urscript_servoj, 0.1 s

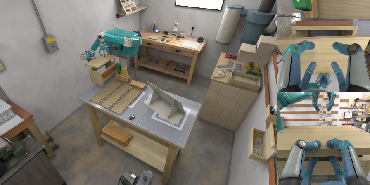R joints 17 35 -17 102 130 -62 59, 408 -126 1210, 1 99 13, 70 8 -71, 22, tips 0 -17 122, 18 0 123, 0 18 122, -18 0 122. L joints 104 38 -71 94 110 -96 -56, 409 54 1318, -1 1 -100, 71 70 0, 55, tips 0 35 123, 34 0 123, 0 -34 123, -34 0 123. Torso joints 649. Base. Camera 1642 1236 2123, -67 -39 -63, -51 86 0
servoj([0.3035, 0.6107, -0.2957, 1.7766, 2.2665, -1.0761, 1.0314]) # right
rq_move(211) # right
set_thumb([0.000, -0.017, 0.122]) # right
set_index([0.018, 0.000, 0.123]) # right
set_middle([0.000, 0.018, 0.122]) # right
set_ring([-0.018, 0.000, 0.122]) # right
servoj([1.8207, 0.6551, -1.2440, 1.6349, 1.9132, -1.6693, -0.9712]) # left
rq_move(143) # left
set_thumb([0.000, 0.035, 0.123]) # left
set_index([0.034, 0.000, 0.123]) # left
set_middle([0.000, -0.034, 0.123]) # left
set_ring([-0.034, 0.000, 0.123]) # left
set_torso([0.649])
set_base([0.000, 0.000, 0.0000])

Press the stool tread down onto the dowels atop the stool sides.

servoj([0.3106, 0.6132, -0.3374, 1.7980, 2.2382, -1.0155, 1.0357]) # right
rq_move(242) # right
set_thumb([0.000, 0.012, 0.101]) # right
set_index([-0.023, 0.001, 0.083]) # right
set_middle([0.001, -0.023, 0.082]) # right
set_ring([0.022, 0.002, 0.087]) # right
servoj([1.8187, 0.6558, -1.2446, 1.6390, 1.9113, -1.6670, -0.9692]) # left
rq_move(142) # left
set_index([0.035, 0.000, 0.123]) # left
set_ring([-0.035, 0.000, 0.123]) # left
set_base([0.000, 0.000, 0.0001])
